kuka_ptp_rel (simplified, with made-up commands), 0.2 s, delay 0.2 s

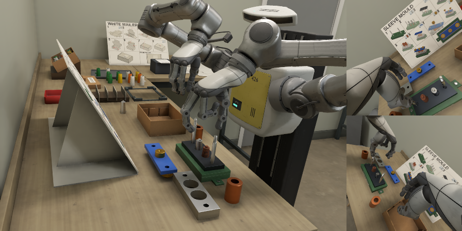R joints 110 35 -62 102 -97 85 -112, 469 115 153, 0 0 -100, 90 44 0, 27, tips 15 29 134, 25 72 136, 7 72 136, -11 43 71. L joints -26 121 44 131 90 -57 58, 527 340 132, 3 0 -100, -100 6 -3, 59, tips 12 -13 134, 26 -88 136, 7 -88 136, -11 -44 71. Torso joints 496. Base. Camera 882 892 388, -41 -84 -35, -91 41 8

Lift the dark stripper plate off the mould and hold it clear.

R: PTP_REL {A1 0.06, A2 -0.04, A3 0.01, A4 -0.11, A5 0.05, A6 0.03, A7 -0.06}
R: GRIP(26.6)
L: PTP_REL {A1 -3.15, A2 0.12, A3 -1.59, A4 3.25, A5 -6.83, A6 2.28, A7 5.20}
